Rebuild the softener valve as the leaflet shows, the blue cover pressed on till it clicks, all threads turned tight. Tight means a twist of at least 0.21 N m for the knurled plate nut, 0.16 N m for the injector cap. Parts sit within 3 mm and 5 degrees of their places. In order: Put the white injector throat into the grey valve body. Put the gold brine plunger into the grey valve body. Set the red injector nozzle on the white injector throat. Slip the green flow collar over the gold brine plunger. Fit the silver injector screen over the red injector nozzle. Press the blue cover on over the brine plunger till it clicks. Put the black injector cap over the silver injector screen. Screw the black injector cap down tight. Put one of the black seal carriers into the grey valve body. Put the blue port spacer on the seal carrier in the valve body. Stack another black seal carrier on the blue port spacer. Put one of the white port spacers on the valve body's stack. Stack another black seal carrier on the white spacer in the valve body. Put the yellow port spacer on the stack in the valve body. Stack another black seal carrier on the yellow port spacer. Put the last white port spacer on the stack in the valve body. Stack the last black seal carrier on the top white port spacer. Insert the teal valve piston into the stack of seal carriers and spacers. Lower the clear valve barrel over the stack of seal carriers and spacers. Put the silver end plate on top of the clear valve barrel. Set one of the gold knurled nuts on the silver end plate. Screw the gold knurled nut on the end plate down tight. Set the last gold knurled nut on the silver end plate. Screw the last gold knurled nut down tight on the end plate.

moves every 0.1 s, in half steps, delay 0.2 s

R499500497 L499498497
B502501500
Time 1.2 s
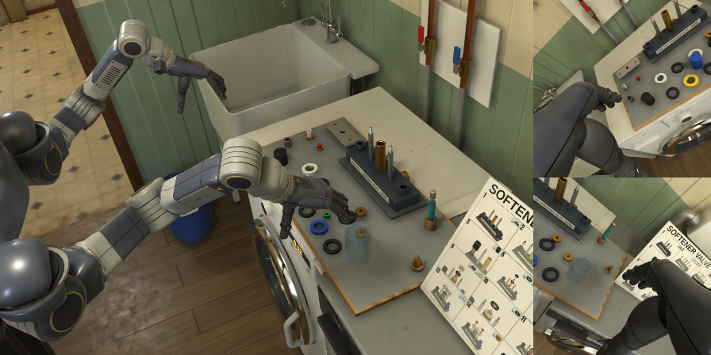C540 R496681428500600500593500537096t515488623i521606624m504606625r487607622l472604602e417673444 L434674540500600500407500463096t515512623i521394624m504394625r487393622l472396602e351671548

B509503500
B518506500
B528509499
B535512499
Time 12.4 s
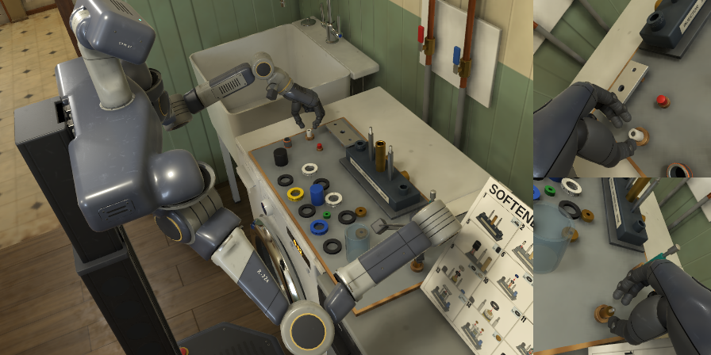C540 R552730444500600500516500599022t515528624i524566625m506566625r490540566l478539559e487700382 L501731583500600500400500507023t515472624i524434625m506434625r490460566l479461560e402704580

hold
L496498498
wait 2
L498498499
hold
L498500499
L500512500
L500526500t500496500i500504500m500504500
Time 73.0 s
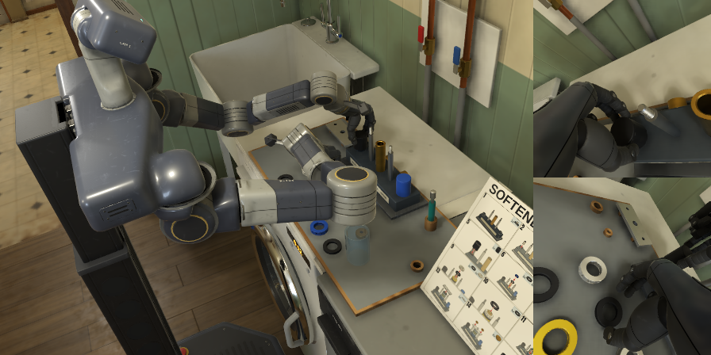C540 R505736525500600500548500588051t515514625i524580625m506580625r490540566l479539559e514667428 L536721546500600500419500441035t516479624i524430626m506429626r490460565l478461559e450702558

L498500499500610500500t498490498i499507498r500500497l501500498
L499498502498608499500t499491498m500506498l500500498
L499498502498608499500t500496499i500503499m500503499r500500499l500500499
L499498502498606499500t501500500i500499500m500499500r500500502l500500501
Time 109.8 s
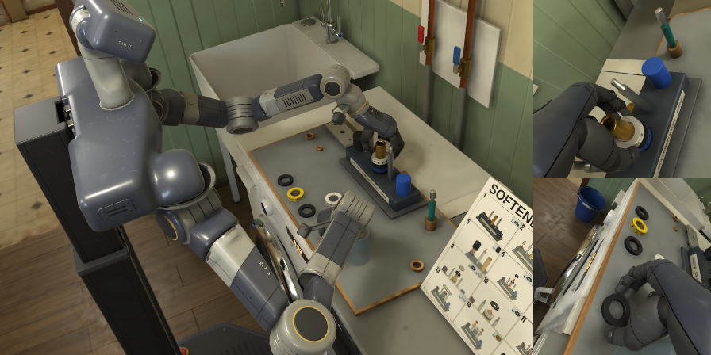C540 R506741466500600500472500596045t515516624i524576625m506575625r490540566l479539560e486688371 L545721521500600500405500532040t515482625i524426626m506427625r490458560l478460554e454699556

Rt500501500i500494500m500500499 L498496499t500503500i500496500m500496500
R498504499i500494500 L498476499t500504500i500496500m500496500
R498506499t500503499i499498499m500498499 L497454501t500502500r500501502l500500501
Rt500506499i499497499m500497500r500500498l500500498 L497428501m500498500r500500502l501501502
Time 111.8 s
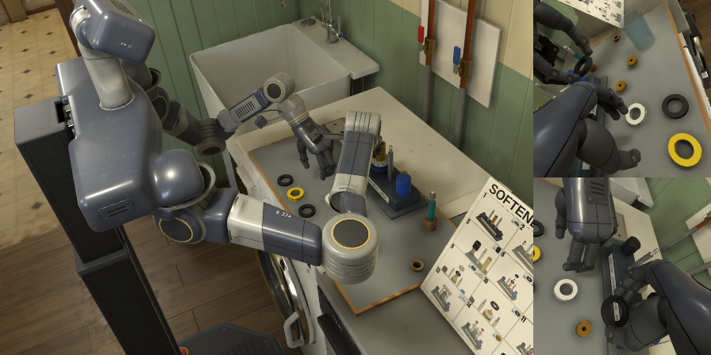C540 R529709499500600500519500598040t515516624i524571625m506572625r490541562l479539556e510665397 L500725518501600500435501576051t515486625i523420626m506420625r490460566l479461559e425718560

R552476574501534498500 L462536496499512502500
R540496554501524498500 L480520499
R523518530501514498500
R511518510 L498498499502500501500
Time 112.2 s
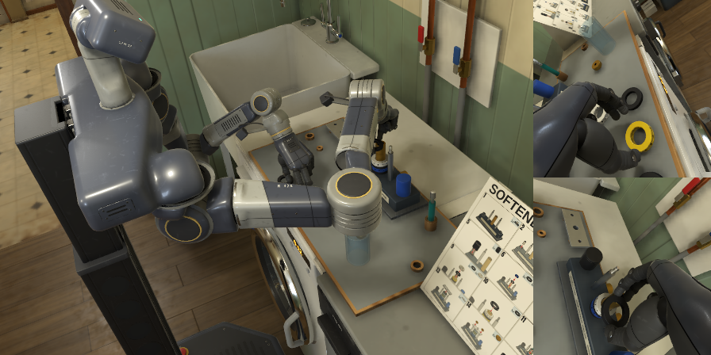C540 R541703516499600500543500590040t515516624i524571625m506572625r490541562l479539556e515657416 L486734517501600500447501585051t515486625i523420626m506420625r490460566l479461559e412725553

L499498497
hold
hold
hold
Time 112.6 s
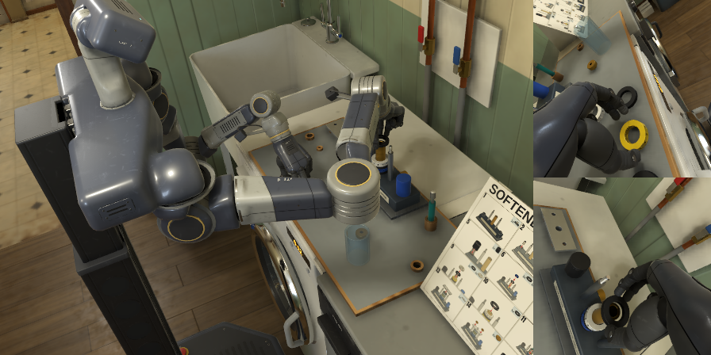C540 R545706521500600500548500588040t515516624i524571625m506572625r490541562l479539556e515658421 L486735517500600500448500585051t515486625i523420626m506420625r490460566l479461559e412725553

hold
R499500497
hold
hold
hold
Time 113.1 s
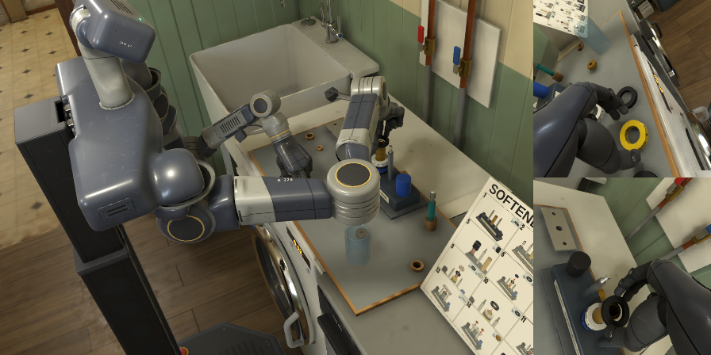C540 R545706520500600500548500588040t515516624i524571625m506572625r490541562l479539556e515658421 L486735517500600500448500585051t515486625i523420626m506420625r490460566l479461559e412725553

R497500501498500495500
R497500505497500489500
hold
R497502501499500497500
R498506499
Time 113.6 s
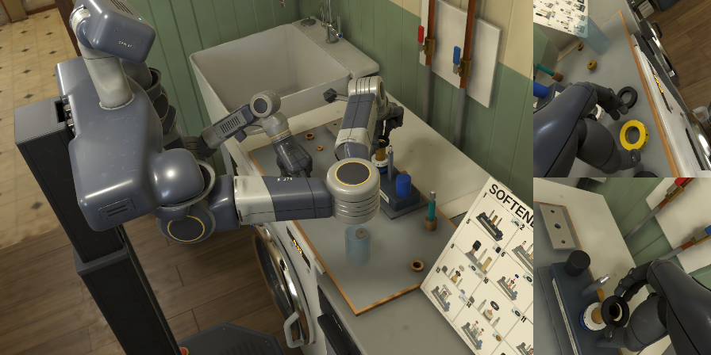C540 R545706521504600499548499588040t515516624i524571625m506572625r490541562l479539556e515658421 L486735517500600500448500585051t515486625i523420626m506420625r490460566l479461559e412725553

R498510499
R498512499
R498512499
hold
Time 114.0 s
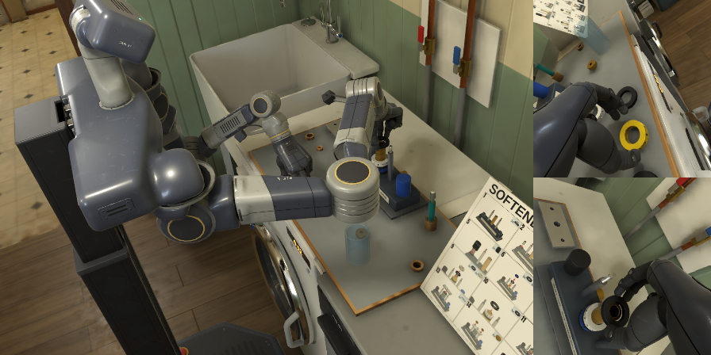C540 R545708521505600499548499588040t515516624i524571625m506572625r490541562l479539556e515658422 L486735517500600500448500585051t515486625i523420626m506420625r490460566l479461559e412725553

hold
hold
hold
R498518499i500498500m500496499r500500499l500501499 L499514502
R498538499t501507500i500497500r500500498l500501498 L499528502t500496500i500504500m500504500
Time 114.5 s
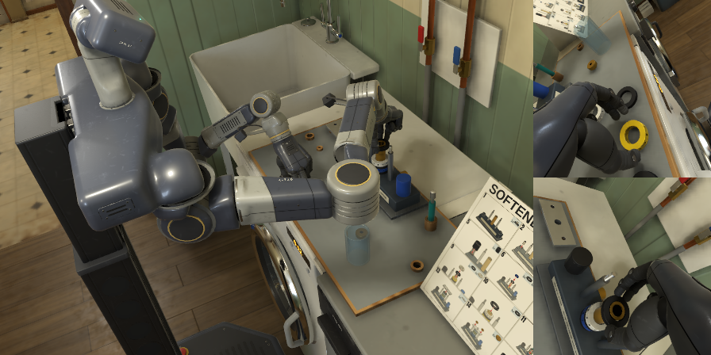C540 R545709521505600499548499588040t515516624i524571625m506572625r490541562l479539556e515659422 L486735517500600500448500585051t515486625i523420626m506420625r490460566l479461559e412725553

R496544498 L499528502t500495500i500505500m500505500
R498538499t500506500i500498500m500497499e499514502 L498520499t500495500i500505500m500505500
R498524499t500502500i500499500m500499500r500500501l500500501e500506504 L498510499t500495500i500506500m500505500
Rt500499500i500501500m500501500e500504504 Lt500500499i500506500m500502500
